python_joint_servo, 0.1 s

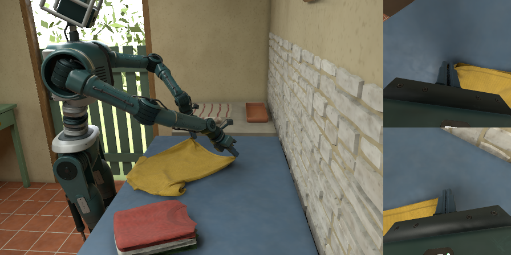R joints 62 10 -89 44 -130 29 18, 684 -66 855, 62 23 -75, 51 -84 17, 0. L joints 81 31 -118 87 65 -56 -74, 511 181 859, 24 9 -97, 57 -82 7, 4. Torso joints 499. Base. Camera 433 -1409 1449, 4 95 -32, 100 -6 -4
right.servo_j([1.084, 0.176, -1.556, 0.767, -2.274, 0.513, 0.319])
right.gripper.move(0.000)
left.servo_j([1.419, 0.537, -2.061, 1.527, 1.134, -0.980, -1.296])
left.gripper.move(0.004)
torso.move(0.499)
base.move(0.000, 0.000, 0.000)

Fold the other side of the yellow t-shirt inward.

right.servo_j([1.084, 0.176, -1.556, 0.766, -2.273, 0.512, 0.317])
left.servo_j([1.419, 0.537, -2.061, 1.526, 1.135, -0.980, -1.296])
left.gripper.move(0.006)
base.move(0.008, 0.004, 0.000)
